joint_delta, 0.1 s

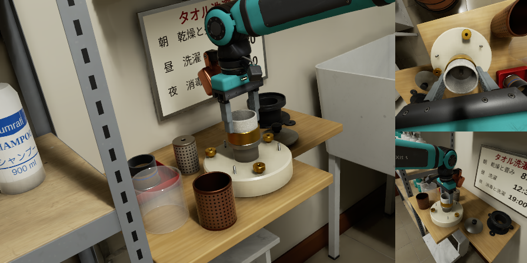R joints -6 5 98 0 77 10, 704 65 142, 0 0 -100, 7 100 0, 68. Camera 59 667 518, 74 -54 -40, -64 -75 -16

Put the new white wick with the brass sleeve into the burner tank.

R500505524499473500489
